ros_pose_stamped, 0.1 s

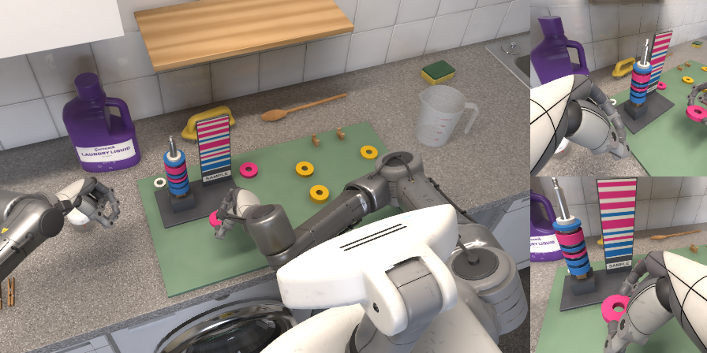R 548 30 113, 32 48 -82, 83 -55 0, 25, tips 15 22 122, 17 78 124, 7 48 68, -11 45 61. L 596 241 184, -23 -53 -82, -92 40 0, 0, tips 18 -43 122, 20 -56 123, 7 -47 73, -10 -44 65. Camera -78 221 1054, 57 -28 -77, -41 -91 3
right_pose: {position: {x: 0.5480, y: 0.0299, z: 0.1131}, orientation: {x: -0.840, y: -0.451, z: -0.264, w: 0.142}}
right_gripper: {position: 0.0251}
right_thumb: {thumb_x: 0.0149, thumb_y: 0.0215, thumb_z: 0.1219}
right_index: {index_x: 0.0171, index_y: 0.0775, index_z: 0.1238}
right_middle: {middle_x: 0.0066, middle_y: 0.0480, middle_z: 0.0684}
right_ring: {ring_x: -0.0106, ring_y: 0.0452, ring_z: 0.0610}
left_pose: {position: {x: 0.5955, y: 0.2414, z: 0.1840}, orientation: {x: 0.523, y: -0.796, z: 0.166, w: 0.253}}
left_gripper: {position: 0.0000}
left_thumb: {thumb_x: 0.0184, thumb_y: -0.0428, thumb_z: 0.1215}
left_index: {index_x: 0.0204, index_y: -0.0557, index_z: 0.1232}
left_middle: {middle_x: 0.0072, middle_y: -0.0470, middle_z: 0.0734}
left_ring: {ring_x: -0.0105, ring_y: -0.0443, ring_z: 0.0654}

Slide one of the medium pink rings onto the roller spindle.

right_pose: {position: {x: 0.5723, y: 0.0399, z: 0.1581}, orientation: {x: -0.842, y: -0.447, z: -0.265, w: 0.141}}
right_gripper: {position: 0.0100}
right_thumb: {thumb_x: 0.0158, thumb_y: 0.0291, thumb_z: 0.1207}
right_index: {index_x: 0.0181, index_y: 0.0699, index_z: 0.1220}
right_middle: {middle_x: 0.0066, middle_y: 0.0481, middle_z: 0.0680}
right_ring: {ring_x: -0.0116, ring_y: 0.0472, ring_z: 0.0600}
left_pose: {position: {x: 0.5953, y: 0.2413, z: 0.1839}, orientation: {x: 0.523, y: -0.797, z: 0.166, w: 0.253}}
left_gripper: {position: 0.0006}
left_thumb: {thumb_x: 0.0184, thumb_y: -0.0438, thumb_z: 0.1216}
left_index: {index_x: 0.0200, index_y: -0.0533, index_z: 0.1222}
left_middle: {middle_x: 0.0071, middle_y: -0.0470, middle_z: 0.0741}
left_ring: {ring_x: -0.0105, ring_y: -0.0444, ring_z: 0.0660}
